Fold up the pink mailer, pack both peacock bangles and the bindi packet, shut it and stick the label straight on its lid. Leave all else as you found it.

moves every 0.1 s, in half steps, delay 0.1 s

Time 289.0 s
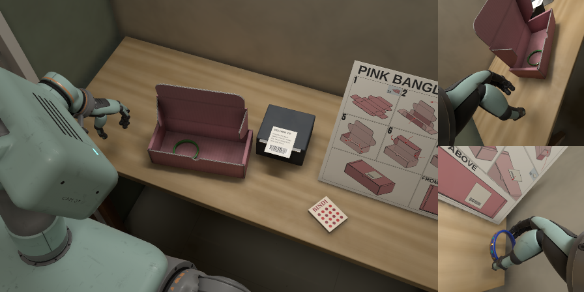C556 R629717330511598486581500559060t513500606i518573605m503573605e560684264 L427714407494600494426492433040t513487604i518434605m504434605e356712376

R407490538499468502500e487514481
R405496538499468502500
R403498539501466503500
R403498539501466503500
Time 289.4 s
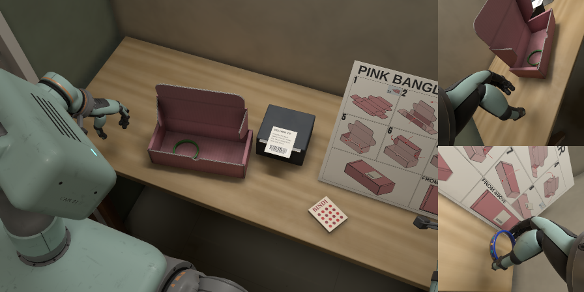C556 R611715337514598488567500574060t513500606i517573605m503573605e558686260 L427714407494600494426492433040t513487604i518434605m504434605e356712376

R403498539499468502500
R403496539499468502500
R403496539501466503500e499510510
R403498539501466503500e499514515
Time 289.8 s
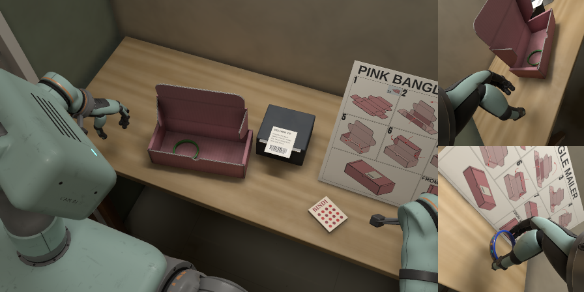C556 R591715346516598491547500588060t513500606i517573605m503573605e557687259 L427714407494600494426492433040t513487604i518434605m504434605e356712376

R404498540501466503500e502510518
R404496540499466502500e506508527
R403496539499468502500
R403498539501468503500
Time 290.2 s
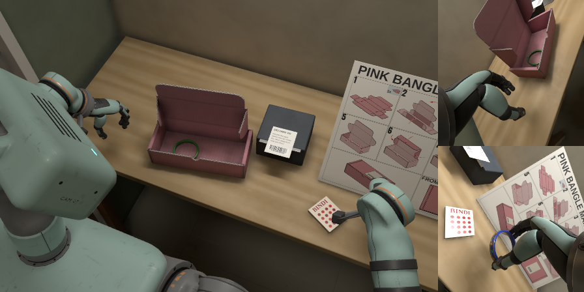C556 R570715355518598496523500597060t513500606i517573605m503573605e557689263 L427714407494600494426492433040t513487604i518434605m504434605e356712376

R404496540501466503500
R405496538502466501500e502516549
R405496538502466501500e498522556
R404496540499466502500e498520563
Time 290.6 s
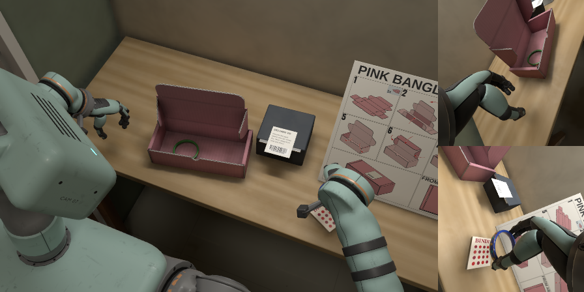C556 R549715364518598500498500600060t513500606i517573605m503573605e559691272 L427714407494600494426492433040t513487604i518434605m504434605e356712376

R403498539499466502500e496520568
R403498539501466503500e491522571
R405496538501466503500e486522573
R403496537501468503500e481520576
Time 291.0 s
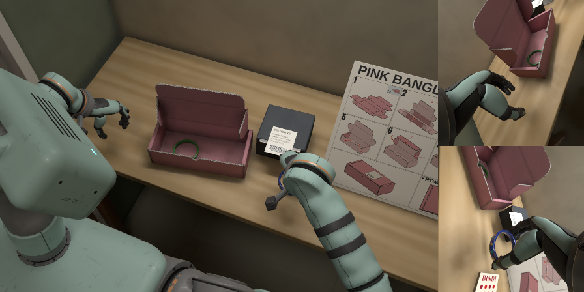C556 R528715373517598504473501596060t513500606i517573605m503573605e558696287 L427714407494600494426492433040t513487604i518434605m504434605e356712376

R402498535500468500500e474520578
R401498530500466500500e470520576
R402498528501466503500e465518573
R403498531501468503500e461516573
